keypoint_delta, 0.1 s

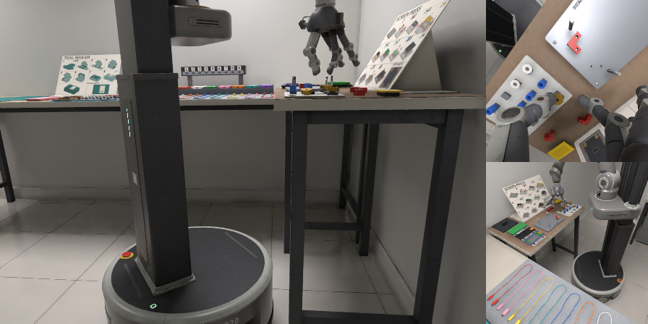R 256 -20 1072, 2 100 2, 82 -3 57, 39, tips 0 -32 176, 30 121 160, 0 30 178, -30 123 158. Base. Camera 909, -1 26 97, 100 2 0

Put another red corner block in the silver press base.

R514500461490501518517500476t500500500i500503497m500500500r500501499 B500500500
